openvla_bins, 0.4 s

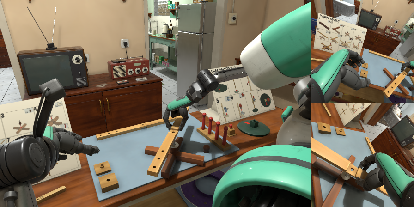R 81 92 823, 1 92 39, -94 -13 31, 24, tips 16 28 124, 25 67 125, 7 67 125, -11 42 56, -22 41 51. L -158 92 464, 48 29 82, 80 23 -55, 48, tips 15 -15 124, 21 -78 125, 4 -78 125, -12 -79 122, -27 -81 109. Base. Camera 552, -2 -92 -40

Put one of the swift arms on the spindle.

129 132 129 128 128 128 23 128 128 128 128 128 128 128 128 128 128 128 128 128 128 128 128 128 128 128 128 128 127 128 128 128 128 128 128 128 128 128 128 128 128 128 128 128 128 128 128
